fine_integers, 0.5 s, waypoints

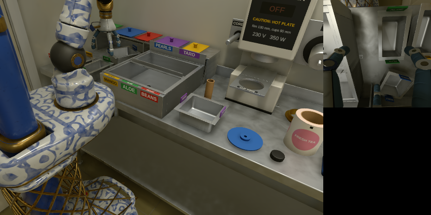R 424 199 1025, -2 2 -100, 52 85 0, 136, tips 0 -76 146, 65 38 147, -66 38 146. Base. Camera -368 -646 1425, 70 44 -56, 56 -83 5
42398,19888,102463,-8464,-29999,-138,13574,0,-7584,14650,6538,3785,14677,-6604,3808,14627,0,0,0

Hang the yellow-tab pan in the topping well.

36242,33673,99502,-450,-31372,-51,13609,0,-7571,14695,6583,3829,14702,-6575,3780,14638,6,2,-2
